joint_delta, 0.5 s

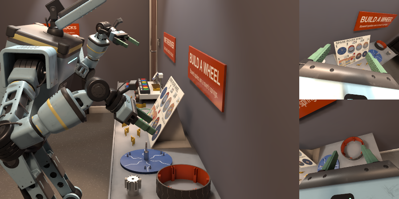R joints 17 62 22 120 -113 68 16, 489 -447 271, 77 18 -62, 13 -98 -13, 72. L joints 27 59 48 131 -85 86 3, 382 400 444, 80 -43 -42, -48 -88 0, 110. Torso joints 466. Camera 496 -1443 630, -1 96 -27, 100 1 0

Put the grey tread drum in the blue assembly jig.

R750468182288384552528475
